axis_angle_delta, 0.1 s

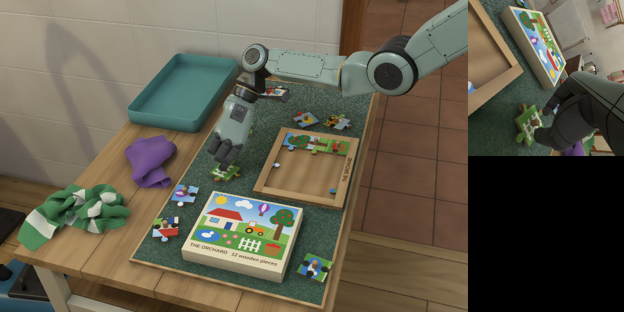R 636 323 876, 30 25 -92, -64 77 0, 14, tips 19 33 149, 21 80 150, 8 52 89, -13 49 79. Camera -191 860 1674, 64 -44 -62, -60 -80 -6

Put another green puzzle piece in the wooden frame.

position: 0.0 0.0 -1.0; gripper: 0.7; thumb: 0.0 0.6 0.0; index: 0.0 -0.3 0.1; middle: 0.0 0.0 0.0; ring: 0.0 0.0 0.0
